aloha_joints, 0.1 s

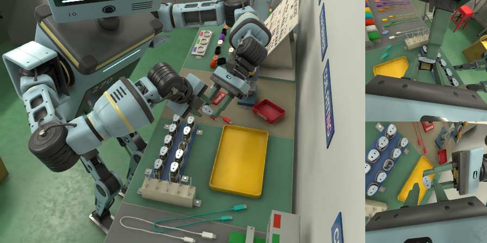R joints 125 32 -71 101 103 -70 -98, 524 -13 1031, 11 63 -77, 16 75 64, 36. L joints 135 33 -95 89 -40 59 124, 533 18 1008, -14 -75 -65, -98 19 -1, 39. Torso joints 330. Base. Camera 991 -685 1720, -46 57 -67, 78 63 0
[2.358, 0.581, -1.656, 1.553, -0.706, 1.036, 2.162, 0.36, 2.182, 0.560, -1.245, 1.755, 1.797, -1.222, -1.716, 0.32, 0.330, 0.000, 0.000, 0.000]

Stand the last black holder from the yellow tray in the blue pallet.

[2.359, 0.581, -1.657, 1.554, -0.707, 1.035, 2.163, 0.31, 2.163, 0.528, -1.252, 1.726, 1.797, -1.224, -1.751, 0.32, 0.330, 0.000, 0.000, 0.000]
